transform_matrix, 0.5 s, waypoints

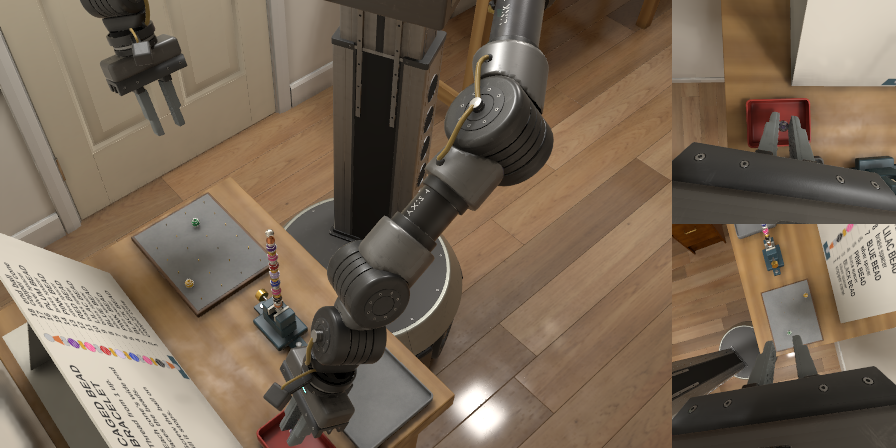R 425 -160 244, 19 36 -91, 88 -47 0, 25. L 724 194 57, 32 -25 -91, -63 -77 -1, 14. Base. Camera 1091 429 1045, -57 -26 -78, -41 91 0
right matrix: 0.429 0.883 0.190 0.425 0.807 -0.469 0.359 -0.160 0.406 -0.001 -0.914 0.244; gripper: 0.025
left matrix: 0.705 -0.634 0.319 0.724 -0.581 -0.774 -0.253 0.194 0.407 -0.007 -0.913 0.057; gripper: 0.014
base: 0.000 0.000 0.000

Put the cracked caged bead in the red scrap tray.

right matrix: 0.429 0.883 0.190 0.424 0.806 -0.470 0.359 -0.160 0.406 -0.001 -0.914 0.244
left matrix: 0.705 -0.633 0.320 0.724 -0.581 -0.774 -0.253 0.195 0.408 -0.008 -0.913 0.050; gripper: 0.009
